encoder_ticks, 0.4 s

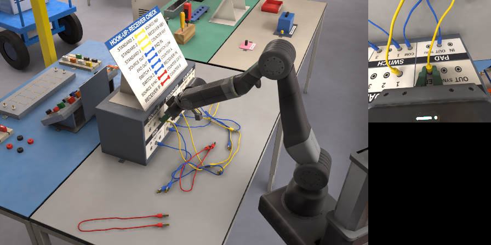R joints -41 32 88 -3 22 4, 565 349 169, 48 39 -79, -63 78 0, 13. Torso joints 451. Camera -656 863 1136, 72 -36 -60, -44 -90 0
1580,2408,3049,2015,2303,2097,13,451

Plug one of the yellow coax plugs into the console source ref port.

1581,2409,3051,2013,2291,2098,0,451
